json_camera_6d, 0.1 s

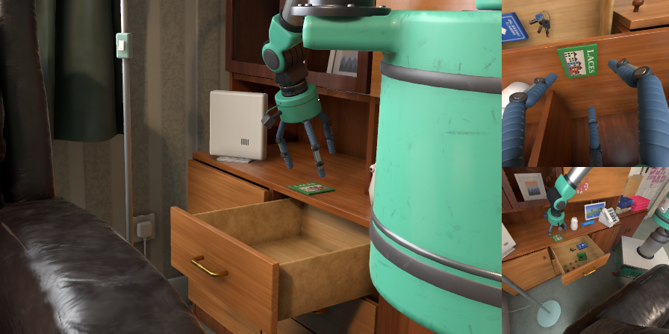R 158 -8 1616, 28 86 44, -91 8 41, 114. Camera 574, 2 -97 -23
{"arm": {"position": [0.158, -0.008, 1.616], "rotation": [-0.312, 0.511, -0.801, -0.909, 0.084, 0.408], "gripper": 0.114}}

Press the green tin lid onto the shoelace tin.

{"arm": {"position": [0.161, -0.007, 1.618], "rotation": [-0.313, 0.514, -0.799, -0.908, 0.085, 0.410], "gripper": 0.114}}
